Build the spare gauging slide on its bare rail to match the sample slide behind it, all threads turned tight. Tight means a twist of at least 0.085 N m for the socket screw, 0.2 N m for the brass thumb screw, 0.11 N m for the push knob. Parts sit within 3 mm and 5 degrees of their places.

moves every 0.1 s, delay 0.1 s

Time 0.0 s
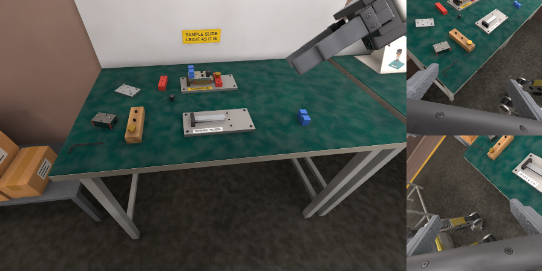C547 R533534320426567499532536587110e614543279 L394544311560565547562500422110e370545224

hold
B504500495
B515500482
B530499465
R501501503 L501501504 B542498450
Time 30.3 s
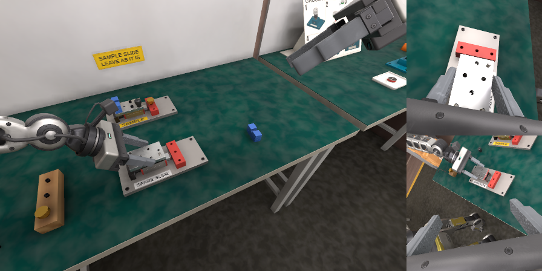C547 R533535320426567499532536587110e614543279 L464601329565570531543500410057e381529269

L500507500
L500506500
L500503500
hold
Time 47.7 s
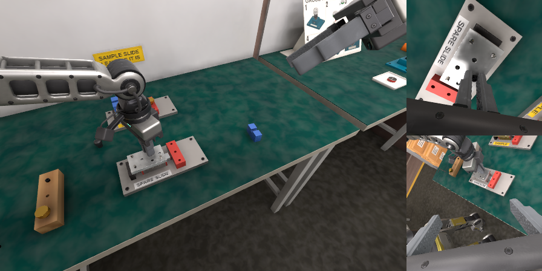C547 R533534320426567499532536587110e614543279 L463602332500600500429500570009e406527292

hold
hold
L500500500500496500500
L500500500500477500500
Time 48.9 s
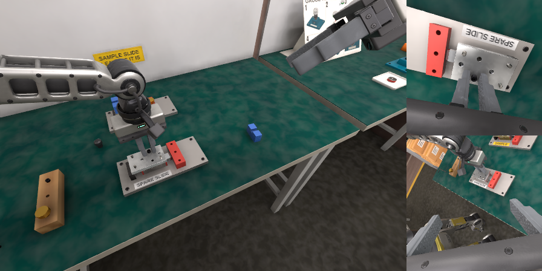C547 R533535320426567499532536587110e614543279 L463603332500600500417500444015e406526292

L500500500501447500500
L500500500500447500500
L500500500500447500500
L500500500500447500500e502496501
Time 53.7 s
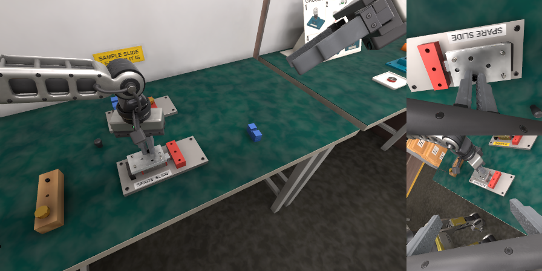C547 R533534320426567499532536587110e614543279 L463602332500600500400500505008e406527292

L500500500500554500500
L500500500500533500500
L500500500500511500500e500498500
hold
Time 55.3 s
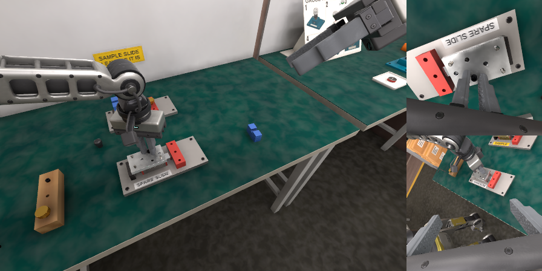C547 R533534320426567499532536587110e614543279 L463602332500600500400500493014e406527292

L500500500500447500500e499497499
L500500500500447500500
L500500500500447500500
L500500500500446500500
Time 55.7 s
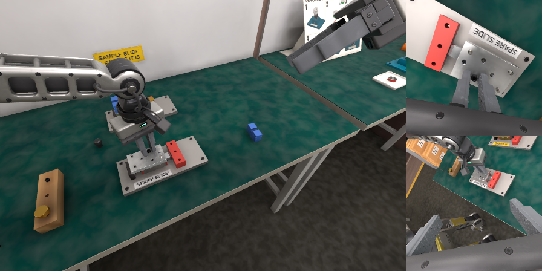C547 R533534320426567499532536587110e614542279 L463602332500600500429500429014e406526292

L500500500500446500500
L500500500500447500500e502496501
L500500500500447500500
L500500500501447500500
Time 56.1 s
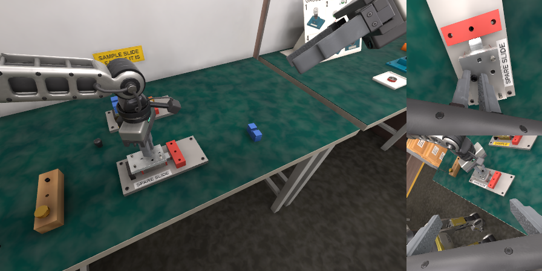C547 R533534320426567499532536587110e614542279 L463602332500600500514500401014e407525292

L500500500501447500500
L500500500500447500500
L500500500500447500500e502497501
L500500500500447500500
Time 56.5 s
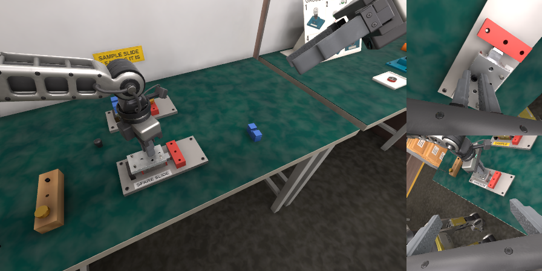C547 R533534320426567499532536587110e614542279 L463602332500600500576500434014e407525292

L500500500500447500500
L500500500500446500500
L500500500500446500500e501495500
L500500500500447500500
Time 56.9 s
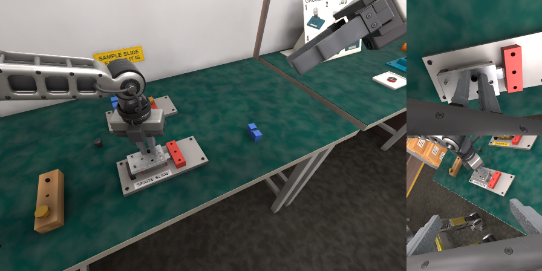C547 R533534320426567499532536587110e614543279 L463602332500600500599500511014e407524292

L500500500500447500500
L500500500500447500500
L500500500500447500500
L500500500500447500500
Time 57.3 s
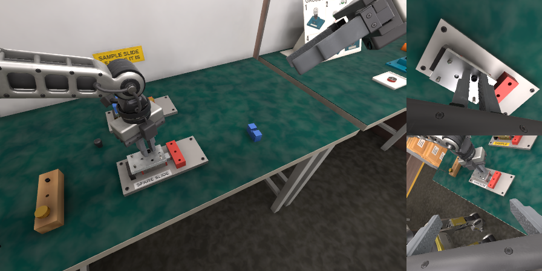C547 R533534320426567499532536587110e614543279 L463602332500600500560500580014e408523292

L500500500500447500500e501495500
L500500500500450500485
L500500500500469500500
hold
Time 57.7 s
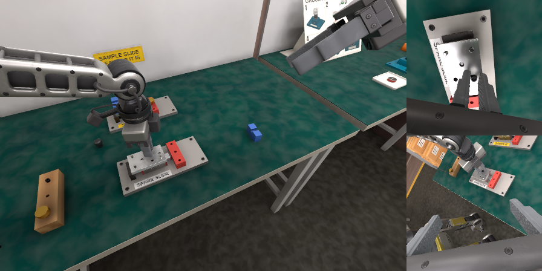C547 R533535320426567499532536587110e614543279 L463603332500600500479500598009e408521293

hold
L500500500500504500500
L500500500500524500500
L500500500500546500500
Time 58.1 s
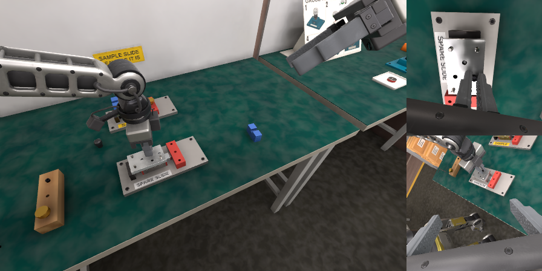C547 R533535320426567499532536587110e614543279 L463603332500600500483500599009e408522293

L500500500500556500500
L500500500500557500500
L500500500500557500500e500501500
L500500500500558500500
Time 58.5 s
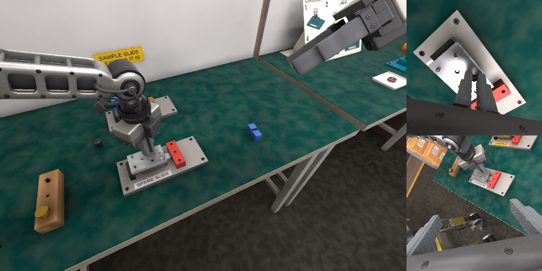C547 R533535320426567499532536587110e614543279 L463603332500600500553500585009e407523292

L500500500500558500500
L500500500500557500500
L500500500500557500500
L500500500500557500500e500500500
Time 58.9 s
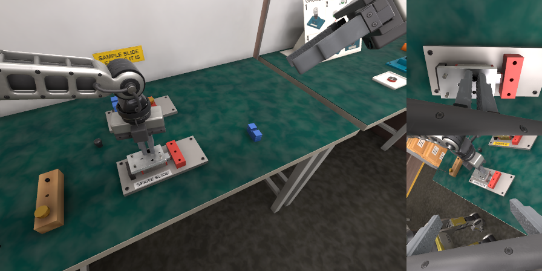C547 R533534320426567499532536587110e614542279 L463602332500600500600500501009e407524292

L500500500500557500500
L500500500500558500500
L500500500500558500500
L500500500500557500500
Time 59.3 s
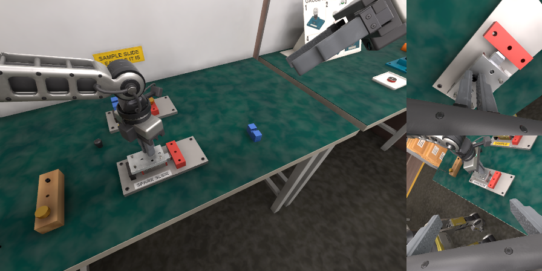C547 R533535320426567499532536587110e614543279 L463603332500600500564500423009e407525292

L500501500500557500500e500500500
L500501500500557500500
L500501500500557500500
L500501500500558500500
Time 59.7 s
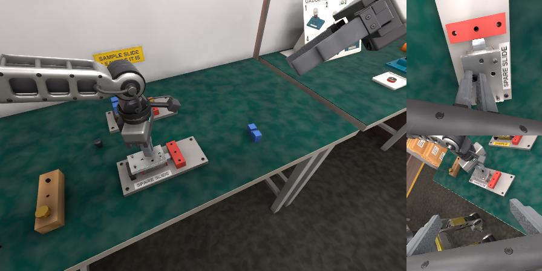C547 R533535320426567499532536587110e614543279 L463603332500600500482500402009e406526292

L500501500500558500500
L500501500500557500500e500500500
L500501500500557500500
L500501500500557500500
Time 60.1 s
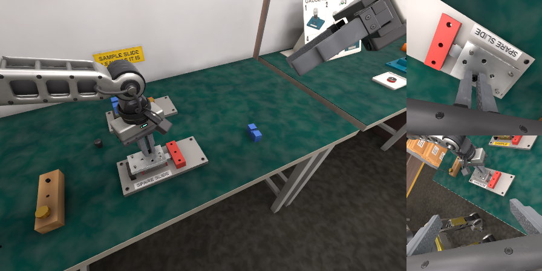C547 R533535320426567499532536587110e614543279 L463603332500600500418500442009e406527292

L500501500500557500500
L500501500500558500500
L500501500500558500500e499499499
L500501500500553500500
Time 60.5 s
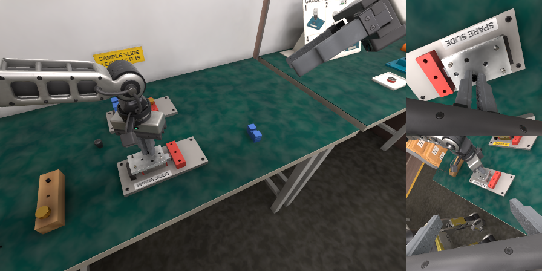C547 R533535320426567499532536587110e614543279 L463603332500600500404500526009e406528292

L500501500500533500500
hold
hold
L500501500500500500500
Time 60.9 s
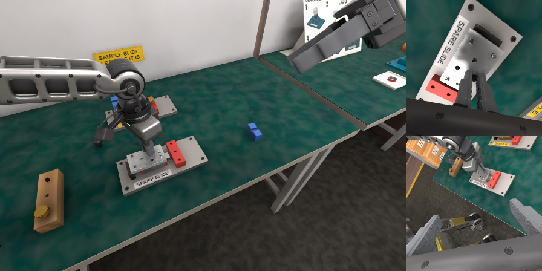C547 R533534320426567500532536587110e613542279 L463602332500600500429500570009e406527292

L500501500500500500510
L500501500500500500506
hold
hold
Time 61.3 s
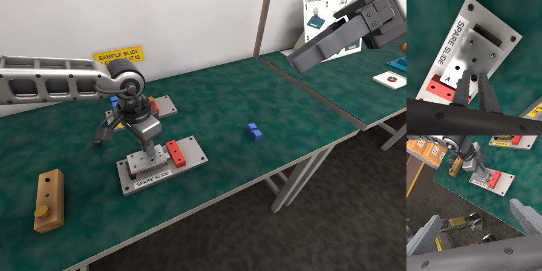C547 R533534320426567499532536587110e613542279 L463602332500600500429500571015e406527292

L500501500500496500500
L500501500500477500500
L500501500500456500500
L500501500500447500500
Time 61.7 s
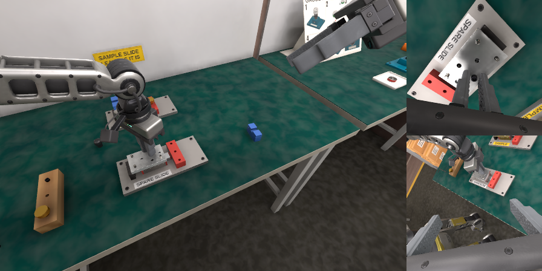C547 R533534320426567499532536587110e614542279 L463602332500600500414500551015e406527292

L500501500500446500500e502496501
L500501501500446500500
L500501501500447500500
L499501501500447500500
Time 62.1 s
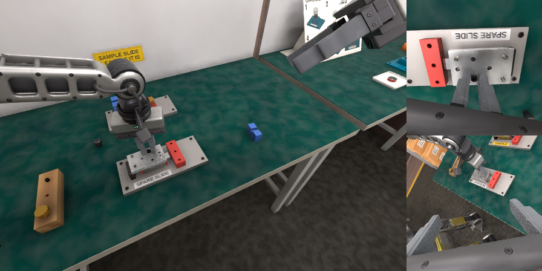C547 R533534320426567500532536587110e613542279 L463602332500600500407500462015e406526292

L499501500500446500500
L500501500500446500500
L500501500500446500500
L500501500500446500500e502496501
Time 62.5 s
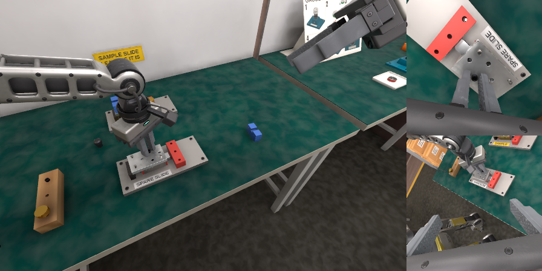C547 R533534320426567500532536587110e613542279 L463602332500600500456500410015e406526292

L500501500500446500500
L500501500500446500500
L500501500500446500500
L500501500500446500500
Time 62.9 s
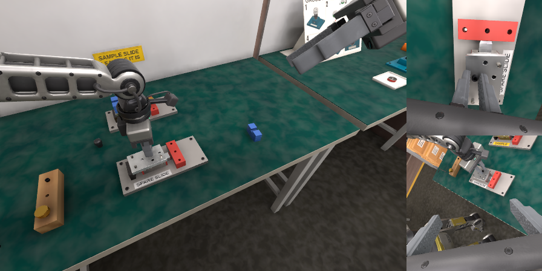C547 R533534320426567499532536587110e614542279 L463602332500600500536500407015e407525292

L500501500500446500500
L500501500500446500500e502496501
L500501500500446500500
L500501500500447500500
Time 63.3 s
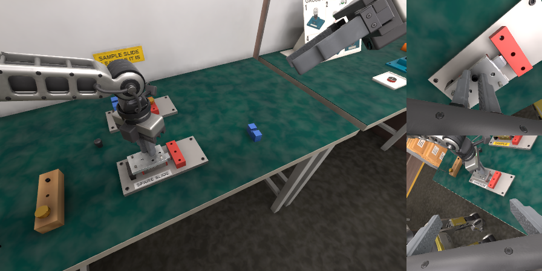C547 R533535320426567499532536587110e614543279 L463603332500600500596500474015e407524292

L500501499500447500500
L500501500500446500500
L500501500500446500500
L500501500500446500500e501496500
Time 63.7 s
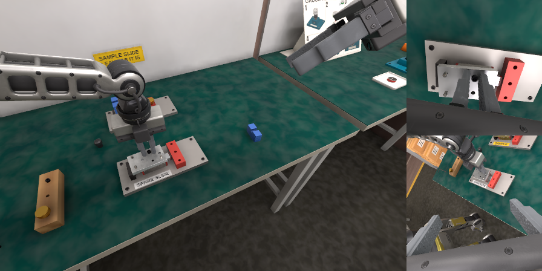C547 R533535320426567499532536587110e614543279 L463603332500600500585500553015e407524292

L501501500500446500500
L501501500500446500500
L501501500500446500500
L500501500500446500500
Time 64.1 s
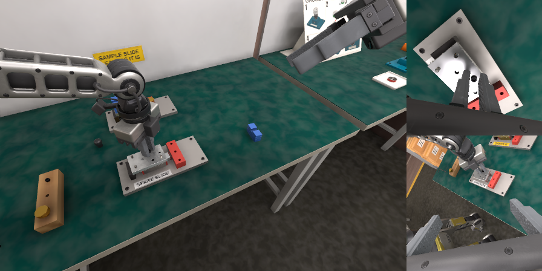C547 R533534320426567500532536587110e614542279 L463602332500600500518500598015e408522293

L500501500500450500485e501495500
L501501500500469500500
hold
hold
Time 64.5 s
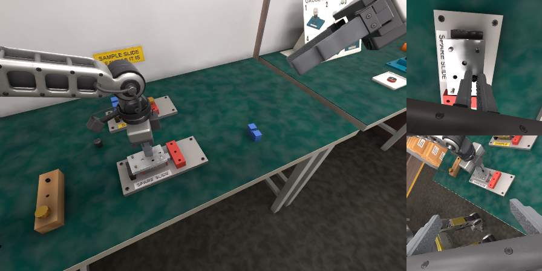C547 R533534320426567499532536587110e614543279 L463603332500600500470500596009e408521293

L500501501500504500500
L500501501500525500500
L500501501500547500500
L500501500500556500500
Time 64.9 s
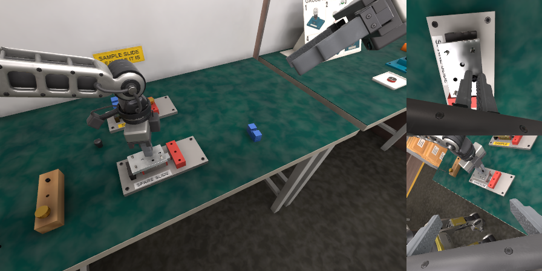C547 R533534320426567499532536587110e614543279 L463603332500600500506500600009e408522293

L500501500500558500500
L500501500500559500500
L500501500500558500500e500500500
L500501500500558500500
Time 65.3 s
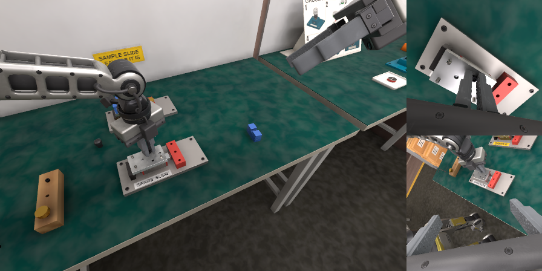C547 R533534320426567499532536587110e614543279 L463603332500600500581500558009e407523292

L499501500500558500500
L499501500500557500500
L499501500500557500500
L499501500500557500500
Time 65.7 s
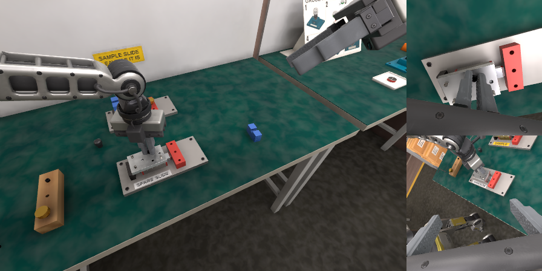C547 R533535320426567499532536587110e614543279 L463603332500600500597500474009e407525292

L499501500500557500500
L499501500500558500500e500500500
L498501500500558500500
L499501500500557500500
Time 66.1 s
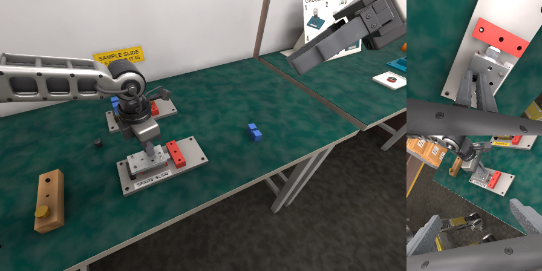C547 R533534320426567499532536587110e614543279 L463603332500600500551500414009e407525292

L499501500500557500500
L499501500500558500500
L499501501500558500500e500499500
L500501501500558500500
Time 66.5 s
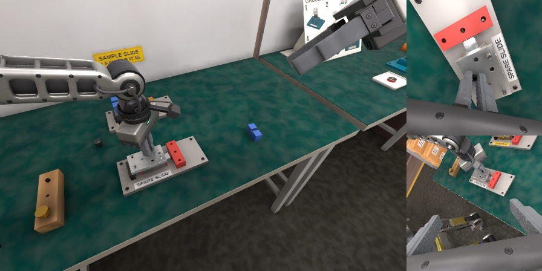C547 R533534320426567499532536587110e614543279 L463603332500600500466500406008e406526292

L500501500500557500500
L500501500500557500500
L500501500500558500500
L500501500500558500500
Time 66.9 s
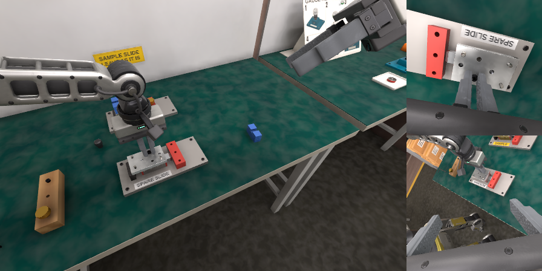C547 R533535320426567499532536587110e614543279 L463603332500600500406500466009e406527292

L500501500500558500500
L500501501500558500500e499498499
L500501501500554500500
L500501501500533500500
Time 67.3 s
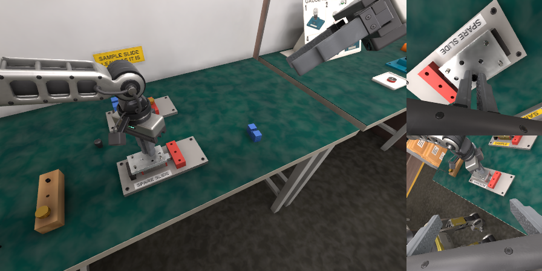C547 R533535320426567500532536587110e614543279 L463603332500600500414500551009e406527292

L499501500500511500500
hold
hold
L499501500500500500510
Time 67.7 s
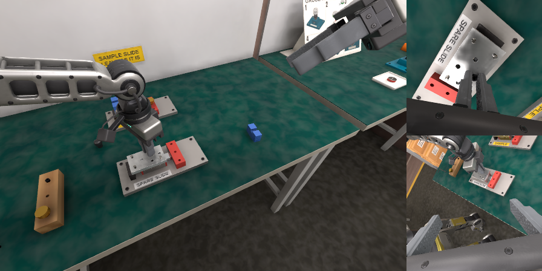C547 R533535320426567499532536587110e614543279 L463603332500600500426500567009e406527292

hold
hold
hold
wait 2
L499486500500498500500
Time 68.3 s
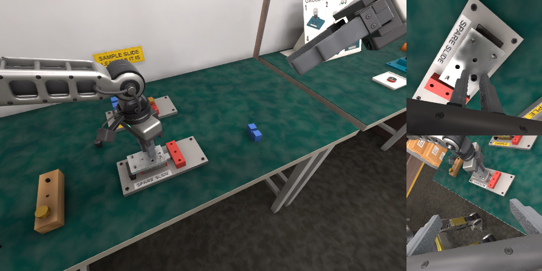C547 R533535320426567499532536587110e614543279 L463603332500600500426500567018e406527292

L496473499500495500509
L486474496500481500500
L475483492500465500500
L467493490500456500500e476491481
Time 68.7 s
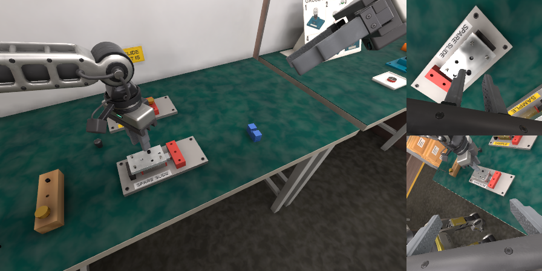C547 R533535320426567499532536587110e613543279 L458594330500600500413500550027e403523290

L465500490500454500500
L466503490500453500500
L465503489500453500500
L464503489500453500500
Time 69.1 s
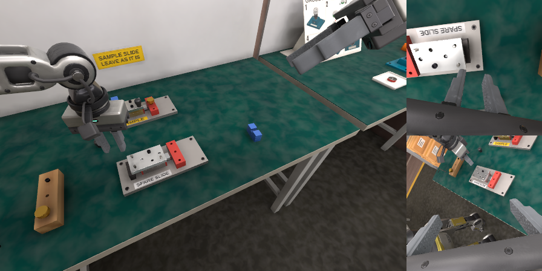C547 R533534320426567499532536587110e614542279 L441593325500600501404500472027e389521278

L465503489499453500500
L465503490499453500500e482500476
L465503490500453500500e483500475
L465504489500453500500e484501474
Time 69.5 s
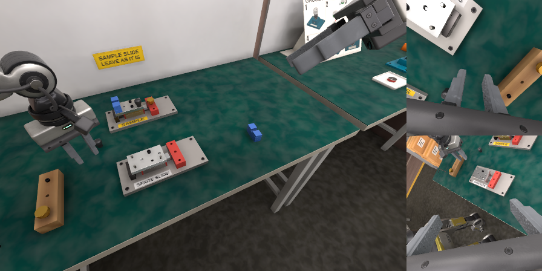C547 R533534320426567499532537587110e614543279 L427595322500600500440500420027e382522270

L465504489500454500500
L466503490500454500500
L467503490500455500500
L470503491499460500500
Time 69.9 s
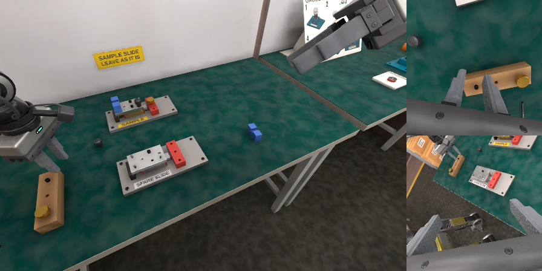C547 R533534320426567499532536587110e614543279 L410596316501600500515500401027e374524255

L475503492499466500500
L483509495500477501500
L490513497500487501500
L496509499500494500500
